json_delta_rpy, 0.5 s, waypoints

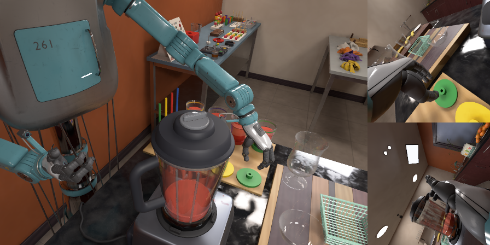R 383 -105 298, 46 73 51, 82 -57 8, 0, tips 65 95 80, 23 80 105, 5 84 111. L 594 330 91, 0 0 -100, -100 0 0, 35, tips 15 -22 124, 21 -72 126, 4 -72 126. Base. Camera 793 -310 651, -51 65 -56, 76 64 5

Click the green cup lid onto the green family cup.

{"right": {"position": {"x": 0.0, "y": -0.1, "z": -0.1}, "thumb": {"thumb_x": -0.6, "thumb_y": 0.2, "thumb_z": -0.1}, "index": {"index_x": 0.0, "index_y": -0.1, "index_z": 0.1}, "middle": {"middle_x": 0.0, "middle_y": 0.6, "middle_z": -0.1}}, "left": {"position": {"x": -2.3, "y": 0.0, "z": -57.6}, "rotation": {"roll": 0.0, "pitch": 0.1, "yaw": 0.0}, "thumb": {"thumb_x": 0.1, "thumb_y": 0.4, "thumb_z": 0.1}, "index": {"index_x": 0.0, "index_y": -0.2, "index_z": 0.0}, "middle": {"middle_x": 0.0, "middle_y": -0.2, "middle_z": 0.1}}}
